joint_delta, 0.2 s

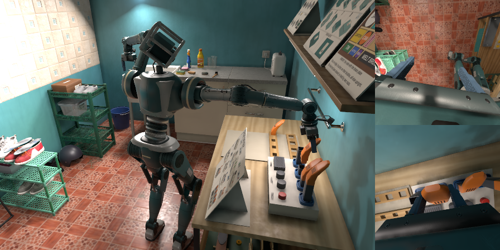R joints 61 119 -86 54 -68 66 10, 55 -843 231, 7 -25 -96, -97 -26 -1, 53. L joints 147 -10 110 101 35 78 106, 314 474 412, 0 0 -100, 0 -100 0, 110. Torso joints 393. Base. Camera -1168 -870 870, 78 46 -43, 49 -87 -3

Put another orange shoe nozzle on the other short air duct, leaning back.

R511495472507505480502490 L500500500500500499500500 B500500500
